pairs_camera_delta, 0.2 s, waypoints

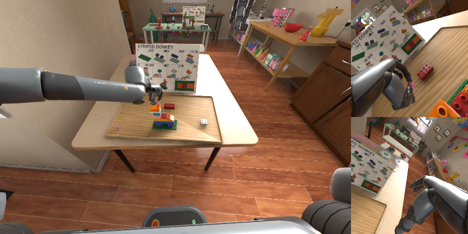R 214 -333 412, 0 68 73, 26 -70 66, 96, tips 17 -13 122, 29 106 123, 6 107 125, -18 107 121. L -103 -85 648, 1 68 74, -31 70 -64, 3, tips 17 -31 107, 25 -57 109, 6 -44 67, -13 -40 59. Base. Camera 1224, 0 -68 -73

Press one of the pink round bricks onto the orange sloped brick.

R: position x=+1 y=+1 z=+1 rotation rx=+0.0 ry=+0.0 rz=-0.2 thumb thumb_x=+0 thumb_y=+0 thumb_z=+0 | L: position x=+0 y=+1 z=-28 rotation rx=+0.0 ry=+11.4 rz=+12.1 grip=-3 thumb thumb_x=+1 thumb_y=-7 thumb_z=-2 index index_x=+0 index_y=+6 index_z=-3 middle middle_x=+0 middle_y=+0 middle_z=-1 ring ring_x=+0 ring_y=+0 ring_z=-1 | base forward=+1 left=+0 turn_left=+0.0
